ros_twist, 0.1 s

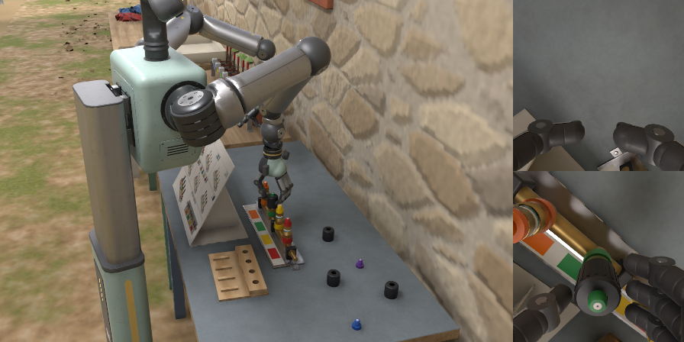R 406 10 116, 0 -1 -100, 57 -82 1, 43, tips 0 -31 145, 23 29 147, 0 30 146, -23 29 147. L 559 346 199, 1 0 -100, 63 -77 1, 20, tips 0 20 129, 23 -102 129, 0 -18 130, -23 -102 129. Base. Camera -346 -1374 1006, 40 80 -45, 89 -45 0

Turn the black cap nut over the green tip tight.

right_twist: {linear: {x: -0.001, y: -0.004, z: 0.000}, angular: {x: 0.00, y: -0.01, z: 1.94}}
right_gripper: {position: 0.043}
right_thumb: {thumb_x: 0.000, thumb_y: 0.000, thumb_z: 0.000}
right_index: {index_x: 0.000, index_y: 0.000, index_z: 0.000}
right_middle: {middle_x: 0.000, middle_y: 0.000, middle_z: 0.000}
right_ring: {ring_x: 0.000, ring_y: 0.000, ring_z: 0.000}
left_twist: {linear: {x: 0.000, y: 0.000, z: 0.000}, angular: {x: 0.00, y: 0.00, z: 0.00}}
left_gripper: {position: 0.020}
left_thumb: {thumb_x: 0.000, thumb_y: 0.000, thumb_z: 0.000}
left_index: {index_x: 0.000, index_y: 0.000, index_z: 0.000}
left_middle: {middle_x: 0.000, middle_y: 0.000, middle_z: 0.000}
left_ring: {ring_x: 0.000, ring_y: 0.000, ring_z: 0.000}
cmd_vel: {linear: {x: 0.000, y: 0.000}, angular: {z: 0.00}}
